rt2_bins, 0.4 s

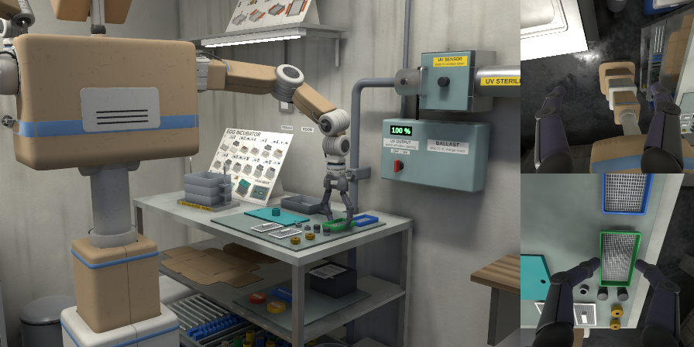R -175 -645 37, 0 1 -100, -100 -6 0, 51, tips 0 -18 146, 0 49 146. L 430 123 398, 0 0 -100, -1 -100 0, 126, tips 0 75 146, 0 -74 147. Base. Camera -1263 429 458, 80 -58 -18, -59 -81 -1

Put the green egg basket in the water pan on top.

0 164 137 161 127 129 105 183 128 128 128 128 128 128 128 128 128 128 128 128 0 128 128 128 128 128 128 128 128 128
